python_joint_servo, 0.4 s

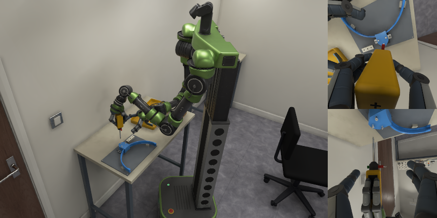R joints -48 -18 117 -65 -67 -40, 467 12 1060, 77 43 -47, -51 86 -4, 106, tips 0 -61 146, 12 63 147, -12 62 147. L joints -30 17 105 -31 -99 -132, 534 16 1090, -3 -5 -100, 88 48 -5, 35, tips 0 24 144, 12 -28 146, -12 -28 147. Torso joints 769. Base. Camera 365 1376 2132, -8 -82 -57, -100 7 4
right.servo_j([-0.843, -0.311, 2.048, -1.127, -1.178, -0.703])
right.gripper.move(0.106)
right.move_thumb(0.000, -0.061, 0.146)
right.move_index(0.012, 0.063, 0.147)
right.move_middle(-0.012, 0.062, 0.147)
left.servo_j([-0.522, 0.305, 1.837, -0.536, -1.722, -2.309])
left.gripper.move(0.035)
left.move_thumb(0.000, 0.024, 0.144)
left.move_index(0.012, -0.028, 0.146)
left.move_middle(-0.012, -0.028, 0.147)
torso.move(0.769)
base.move(0.000, 0.000, 0.000)

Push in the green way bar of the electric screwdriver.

right.servo_j([-0.828, -0.449, 2.265, -0.959, -1.250, -1.330])
right.gripper.move(0.109)
right.move_thumb(0.000, -0.063, 0.146)
right.move_middle(-0.012, 0.063, 0.147)
left.servo_j([-0.547, 0.198, 1.911, -0.477, -1.636, -2.404])
left.gripper.move(0.020)
left.move_thumb(0.000, -0.012, 0.125)
left.move_index(0.012, 0.007, 0.131)
left.move_middle(-0.012, 0.006, 0.133)
